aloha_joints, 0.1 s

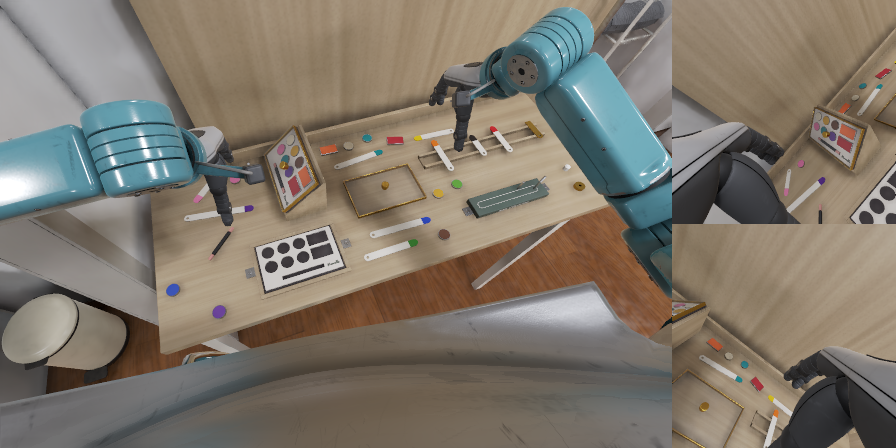R joints 27 43 -20 113 34 -85 30, 481 -300 294, 0 0 -100, 100 0 0, 96, tips 15 -12 123, 21 106 124, 4 106 125. L joints 67 35 -79 129 35 -98 85, 398 99 313, 0 0 -100, -100 0 0, 96, tips 15 12 123, 21 -106 124, 4 -106 125. Torso joints 521. Base. Camera 83 -13 710, 47 -9 -88, -19 -98 0
[1.176, 0.610, -1.386, 2.252, 0.617, -1.710, 1.485, 1.00, 0.015, 0.012, 0.123, 0.021, -0.106, 0.124, 0.004, -0.106, 0.125, 0.473, 0.749, -0.347, 1.977, 0.601, -1.481, 0.523, 1.00, 0.015, -0.012, 0.123, 0.021, 0.106, 0.124, 0.004, 0.106, 0.125, 0.521, 0.000, 0.000, 0.000]

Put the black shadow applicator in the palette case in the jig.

[1.176, 0.610, -1.386, 2.252, 0.617, -1.710, 1.485, 1.00, 0.015, 0.012, 0.123, 0.021, -0.106, 0.124, 0.004, -0.104, 0.125, 0.473, 0.749, -0.347, 1.977, 0.601, -1.481, 0.523, 1.00, 0.015, -0.012, 0.123, 0.021, 0.106, 0.124, 0.004, 0.106, 0.125, 0.521, 0.000, 0.000, 0.000]
